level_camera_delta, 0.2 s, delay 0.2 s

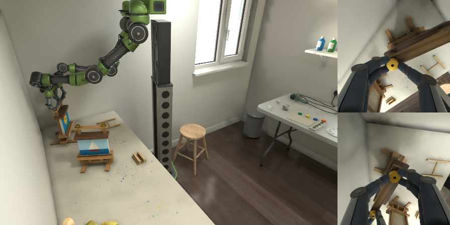R -815 653 1421, 0 100 0, 71 0 70, 16, tips 0 -17 145, 12 16 146, -12 16 146. L -778 654 1280, 0 100 0, 34 0 94, 15, tips 0 16 145, 12 -17 146, -12 -16 146. Base. Camera 955, 1 47 88, 100 -1 0

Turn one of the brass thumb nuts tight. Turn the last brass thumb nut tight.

R500498498500465500501t500499500i500501500m500501500 L499498501500464500499t500501500i500499500m500499500 B500500500
